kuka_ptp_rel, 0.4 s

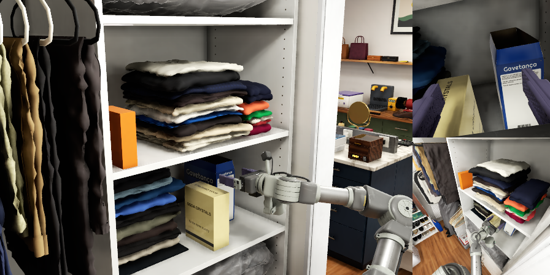R joints -96 -60 -55 123 -125 53 -104, 542 -59 1384, 100 0 -6, 0 -100 0, 94. Torso joints 139. Camera -425 895 1859, 73 -63 -25, -65 -76 -1

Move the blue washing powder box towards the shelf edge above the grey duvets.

PTP_REL {A1 -5.16, A2 -9.15, A3 -5.18, A4 -5.51, A5 -17.31, A6 -5.05, A7 -0.03}
GRIP(94.0)
